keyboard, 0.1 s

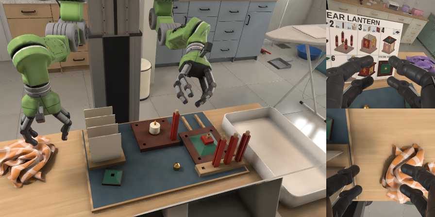R -290 526 558, 0 100 0, -94 0 -35, 62, tips 18 -39 147, 18 39 147, -18 39 146, -18 -39 147. L 118 383 589, -5 42 -91, -96 -26 -6, 22, tips 19 19 147, 18 -19 147, -18 -19 147, -18 19 147. Base. Camera 679, 5 59 81, 100 -8 0

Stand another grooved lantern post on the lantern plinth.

L> d15 f14 w9 i5 q2 l1 x1
